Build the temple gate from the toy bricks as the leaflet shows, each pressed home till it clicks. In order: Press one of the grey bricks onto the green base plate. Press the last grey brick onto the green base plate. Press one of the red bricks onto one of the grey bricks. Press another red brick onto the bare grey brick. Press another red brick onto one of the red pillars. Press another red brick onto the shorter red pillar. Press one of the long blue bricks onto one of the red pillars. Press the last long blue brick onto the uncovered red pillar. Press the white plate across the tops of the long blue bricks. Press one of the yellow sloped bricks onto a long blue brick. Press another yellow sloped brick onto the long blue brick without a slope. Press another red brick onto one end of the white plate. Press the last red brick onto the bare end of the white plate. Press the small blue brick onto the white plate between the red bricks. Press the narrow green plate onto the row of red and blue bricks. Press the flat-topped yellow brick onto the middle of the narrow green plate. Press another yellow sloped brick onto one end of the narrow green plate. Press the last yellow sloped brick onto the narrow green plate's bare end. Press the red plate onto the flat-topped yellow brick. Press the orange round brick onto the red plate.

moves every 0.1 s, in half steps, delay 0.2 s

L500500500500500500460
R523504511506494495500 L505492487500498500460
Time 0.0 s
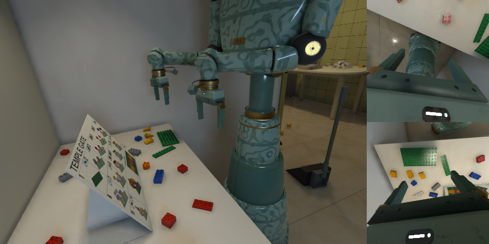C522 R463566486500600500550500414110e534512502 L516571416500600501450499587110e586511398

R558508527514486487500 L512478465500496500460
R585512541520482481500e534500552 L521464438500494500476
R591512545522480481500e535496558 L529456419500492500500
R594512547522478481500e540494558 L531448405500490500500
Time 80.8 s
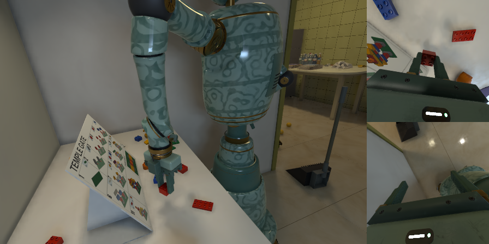C522 R601634548544589506508503400110e632552511 L474607376500600500579500439031e482481362

L488492617500514500500
L487492615500514500500
L486494613500516500500
L486494613502516499500
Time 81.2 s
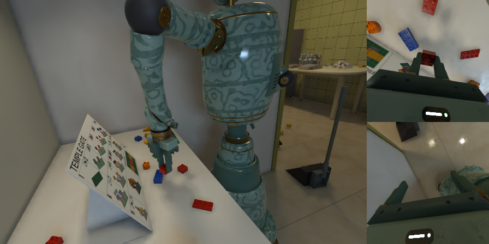C522 R601634548544589506508503400110e632553511 L471605400500600500572500431031e477488363

L488492613503516501500
L489492614501516502500
L487492615500516500500
L487492615500518500500
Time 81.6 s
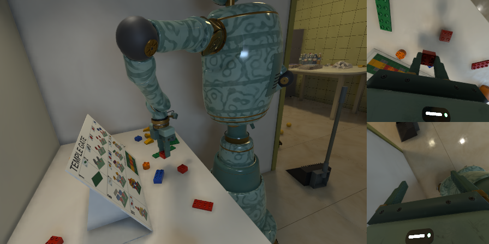C522 R601634548544589506508503400110e632553511 L469604423500600500564500423031e468501369

L487492615502518499500
L488494613502516499500e447562577
L488492613500516500500e444552590
L488492613501516502500e451548595
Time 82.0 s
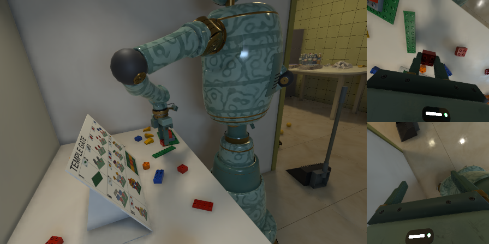C522 R601634548544589506508503400110e632553511 L467602447501600501553500415031e457516382

L489492614501516502500
L488492613500514500500
L487492615500514500500
L487494615502514499500
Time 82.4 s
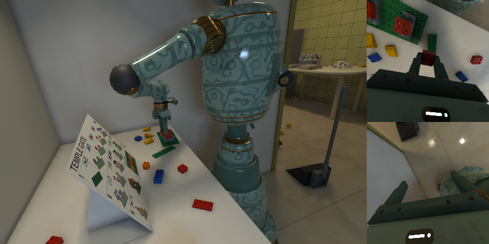C522 R601634548544589506508503400110e632553511 L464601471500600500543500410031e448525403

L488494613502514499500
L488498613500512500500
L490504607501512502500
L492518593503510501500
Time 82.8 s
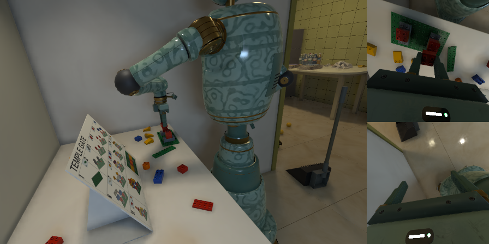C522 R601634548544589506508503400110e632553511 L462600494501600500534499406031e444529426

L492530571503508501500
L494540538
L498540514
L500526500
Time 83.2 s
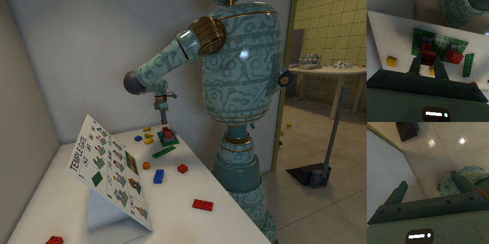C522 R601634548544589506508503400110e632553511 L460605510501600500529500404031e446533440

L501510497500500500500
hold
hold
L499504498
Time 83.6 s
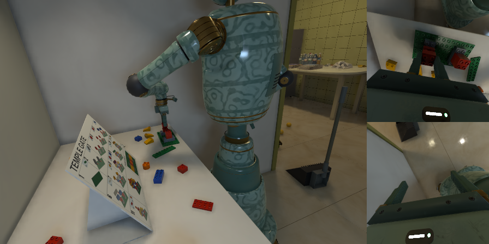C522 R601634548544589506508503400110e632553511 L460609510501600500529500404031e447535441

L499510498
L502512499
L503512501
L501512502
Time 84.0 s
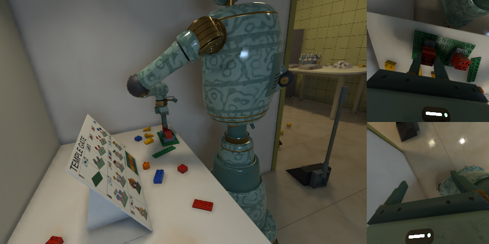C522 R601634548544589506508503400110e632553511 L460610510501600500529500404031e448536441

L500516500500502500500
L499524498
L499530498
L499532498
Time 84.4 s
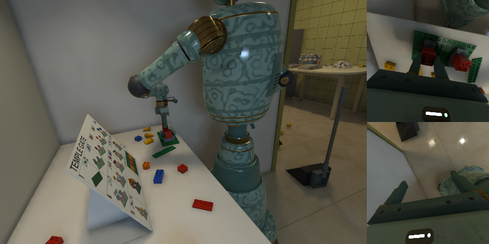C522 R601634548544589507508503400110e632552511 L460611510500600500528500404031e448536441

hold
hold
L499514498
L499498498
L500492500
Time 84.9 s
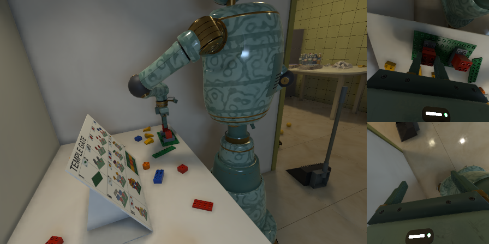C522 R601634548544589506508503400110e632553511 L460611510500600500528500404031e448536441

L500492500500498500500
hold
L500502500
L498506501
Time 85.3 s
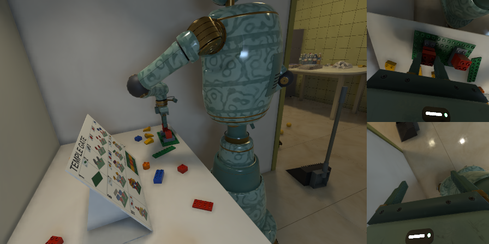C522 R601634548544589506508503400110e632553511 L460610510501600500529500404031e448536441

L500510500
L502512499
L502516499
L502524499
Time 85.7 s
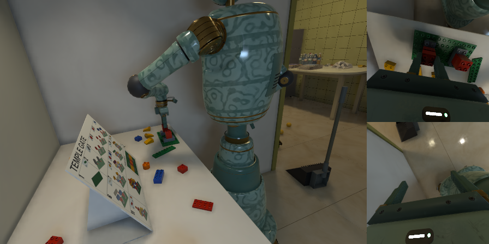C522 R601634548544589506508503400110e632552511 L460611510501600500529500404031e448536441

L502530499
L502532499
hold
hold
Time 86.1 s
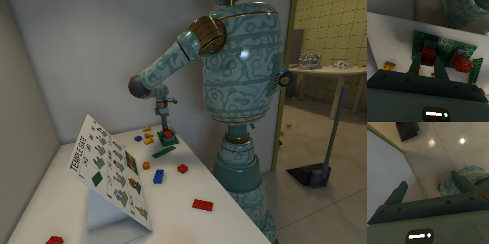C522 R601634548544589506508503400110e632553511 L460612510501600500529500404031e449537441

L500512500
L502502499500500500516
L502500499
hold
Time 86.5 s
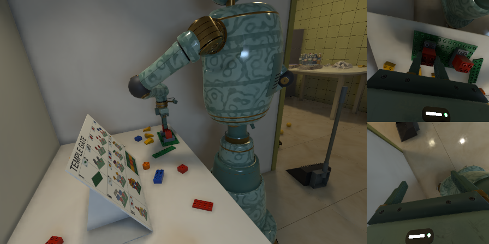C522 R601634548544589506508503400110e632553511 L460612510501600500529500404047e449537441

hold
L500494500
L498474501
L498452496500498500504
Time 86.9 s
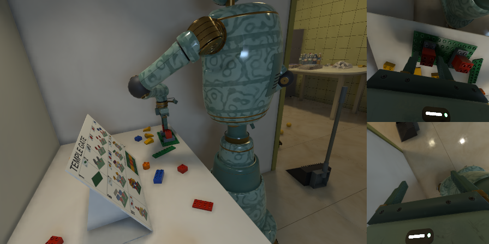C522 R601634548544589506508503400110e632553511 L460612510501600500529500404047e448537441

L500438473500492500500
L502438445500484500500
L503460416500476500500
L503486396500470500500
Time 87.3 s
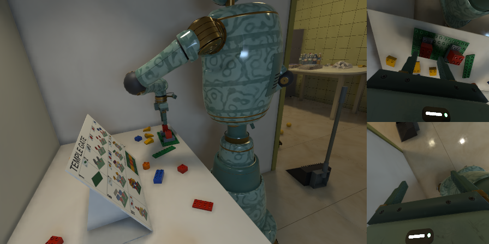C522 R601634548544589506508503400110e632553511 L460600505500600501534500406051e444530435

L503502387499466498500
L504508385497462499500
L504510389497462499500
L505510391498462501500
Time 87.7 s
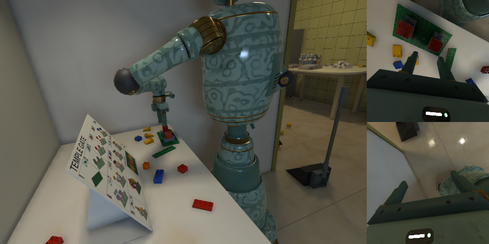C522 R601634548544589506508503400110e632553511 L461599483500600501555500417051e445527414

L504508398500464500500
L504508398500462500500
L502508399500462500500
L502508399498462501500
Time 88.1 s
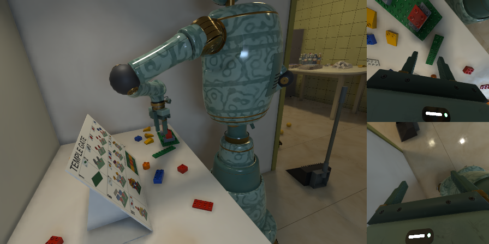C522 R601634548544589506508503400110e632553511 L461601461500600501576500435051e451521393

L504508398497462499500
L503508396499464498500
L504508394500464500500
L503510392500464500500
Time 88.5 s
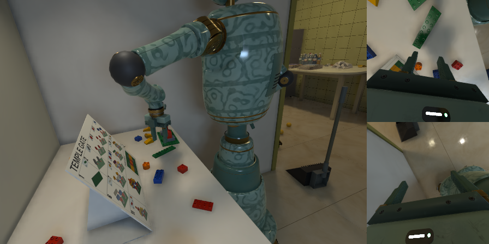C522 R601634548544589506508503400110e632553511 L462603440500600500591500458051e460511377

L504512389500466500500
L503516392500468500500
L502526408498474501500
L502536430498480501500
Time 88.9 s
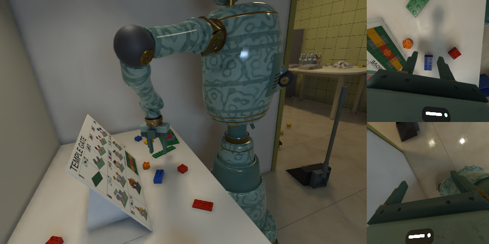C522 R601634548544589506508503400110e632553511 L462605417500600501598500482051e470498367

L502540459500486500500
L502536481500492500500
L502522495
hold
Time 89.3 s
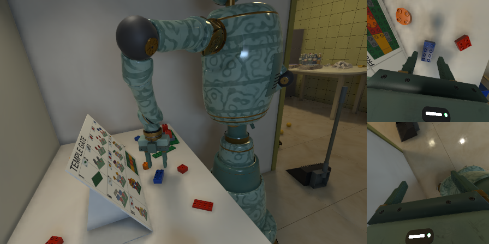C522 R601634548544589506508503400110e632553511 L463613407500600500600500493051e470498367

hold
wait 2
L499510498500498500500
L498522496
L499532498
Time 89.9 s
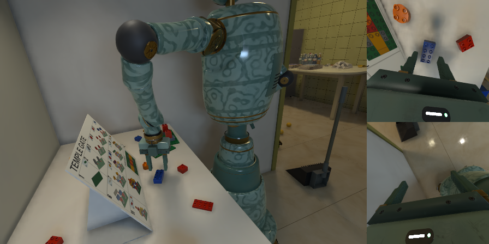C522 R601634548544589506508503400110e632553511 L463614407500600500600500493051e470499367

L500534500
L500530500
L500520500
L501510502
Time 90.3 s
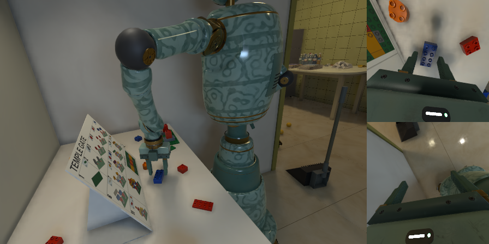C522 R601634548544589506508503400110e632553511 L462621407500600500600500493051e467504369

hold
hold
L500498500500500500460
L500500500500500500460
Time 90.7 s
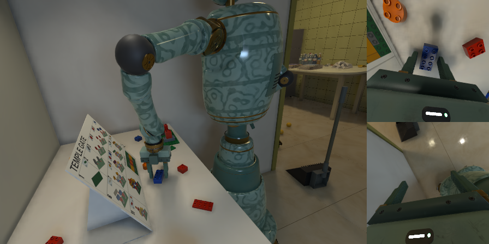C522 R601634548544589506508503400110e632553511 L462623407500600500600500494051e467506370

L500500500500500500460
L500500500500500500490
L500496500500500500490
L500476500500500500490
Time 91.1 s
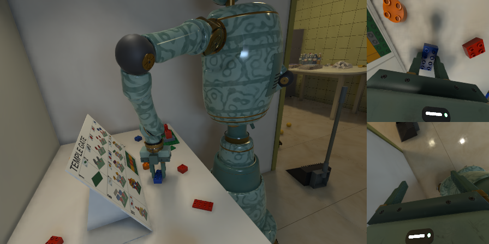C522 R601634548544589506508503400110e632553511 L462623407500600500600500494031e467506370

L499450503
L502430521500496500500
L502424546500494500500
L505440573500490500500
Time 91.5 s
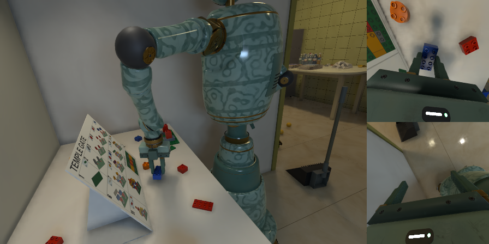C522 R601634548544589506508503400110e632553511 L462614408499600500600501495031e469499367

L505458598500488500500
L507474610502488499500
L506478613502486499500
L506480613500484500500e450564558
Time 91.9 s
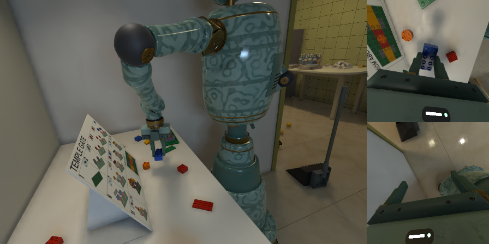C522 R601634548544589506508503400110e632553511 L464604426500600500600500502031e466503370

L505480611500484500500e447558568
L504478614500486500500
L507480610501486497500
L508480612502484499500
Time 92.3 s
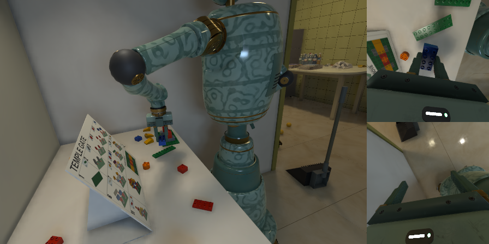C522 R601634548544589506508503400110e632552511 L465600449500600500599500513031e456516384

L506480613500484500500
L507482610500486500500
L507488606502488499500
L505508589502490499500
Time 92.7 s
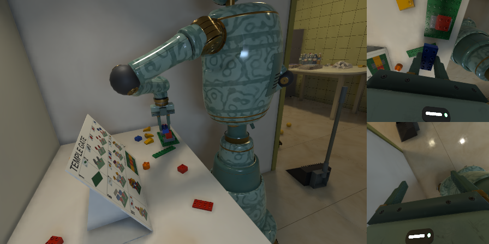C522 R601634548544589506508503400110e632552511 L466596470500600499598500522031e449523399

L504528567500494500500
L501540535501496502500
L501540511
L500524500
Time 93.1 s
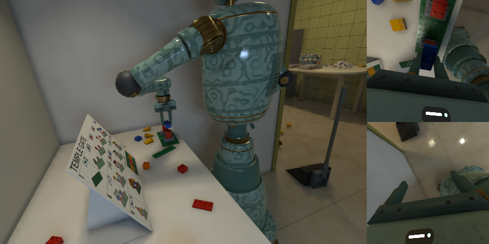C522 R601634548544589506508503400110e632552511 L467600487500600499596500528031e446531419

hold
L500500500
hold
hold
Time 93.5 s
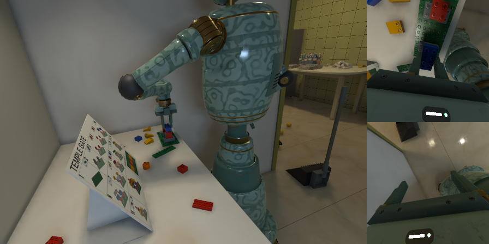C522 R601634548544589506508503400110e632552511 L467604487500600500596500529031e447533419

L502506499497500499500
L502510499
L500512500
L500512500498500501500
L502512499
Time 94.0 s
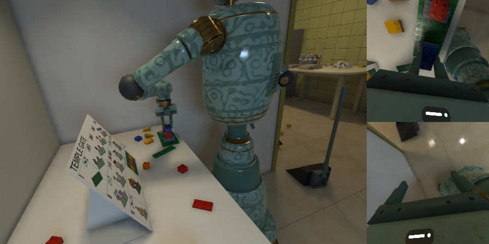C522 R601634548544589506508503400110e632552511 L467605487500600499596500529031e447534420

L502514499
L502522499
L501522497
L501524497
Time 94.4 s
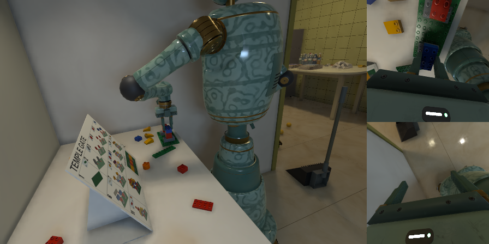C522 R601634548544589506508503400110e632552511 L467607487500600498596501529031e447534420

hold
hold
L501512497
L501502497499500498516
L501500497
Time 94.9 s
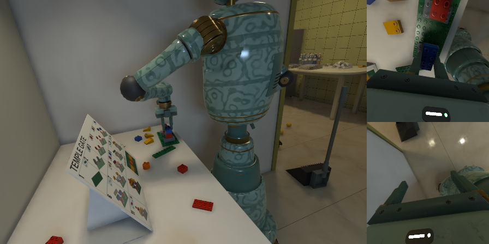C522 R601634548544589506508503400110e632553511 L467607487500600499596501529031e447534420

hold
hold
L500494500
L500476500
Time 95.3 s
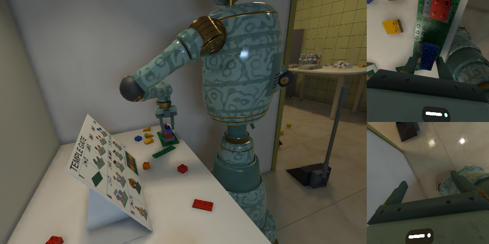C522 R601634548544589506508503400110e632552511 L467607487501600498596500528047e447534420

L497454499500500500504
L478440491496502500500
L454440478491504500500
L428468466488508499500
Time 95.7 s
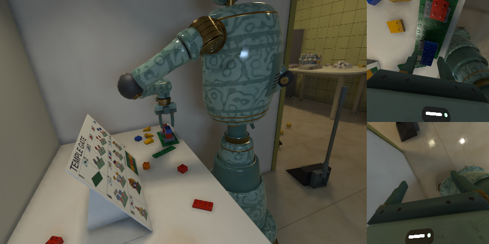C522 R601634548544589506508503400110e632552511 L465599486500600497596500528051e445530419

L410498457486510498500
L403516452484510499500
L400518451484510499500
L401518453483512497500
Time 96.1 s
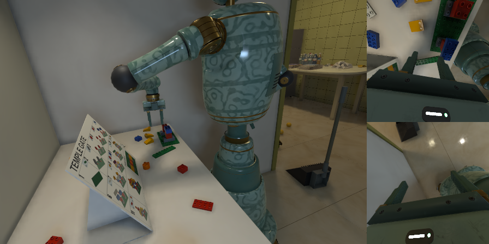C522 R601634548544589506508503400110e632552511 L451596479501599489597501523051e444524415

L401518453481512498500
L401520453481512498500
L404520454483512497500
L404520454484512499500
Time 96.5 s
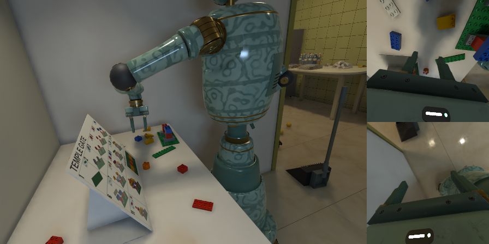C522 R601634548544589506508503400110e632552511 L427600468502597475599502513051e443523415

L409524455486510498500
L425534465488508499500
L446544475491506500500
L468546485494504501500
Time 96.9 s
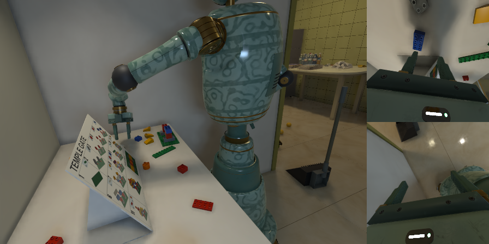C522 R601634548544589506508503400110e632552511 L411605460503594467600500507051e443524419

L488538493496504502500
L497524499
hold
hold
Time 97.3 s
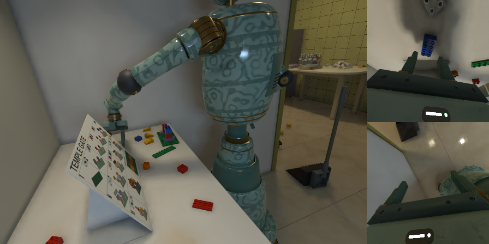C522 R601634548544589506508503400110e632552511 L405613457502593463600500504051e444530427

hold
L498510496500498500500
L497520495
L498532496
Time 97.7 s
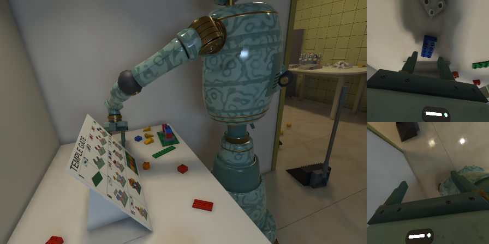C522 R601634548544589506508503400110e632552511 L404614457501593463600500504051e444530427

L499534498
L500530500
L500520500
L502510499
